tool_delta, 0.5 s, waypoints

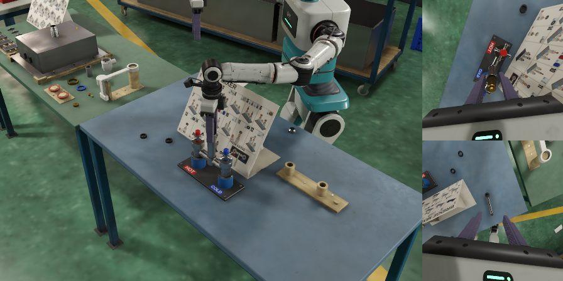R -65 824 1834, 0 100 0, -15 0 99, 62. L 0 974 1308, 0 100 -1, 24 1 97, 40. Base. Camera 1168, 0 61 79, 100 0 0

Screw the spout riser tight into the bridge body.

L500500499500500496478 B500500500
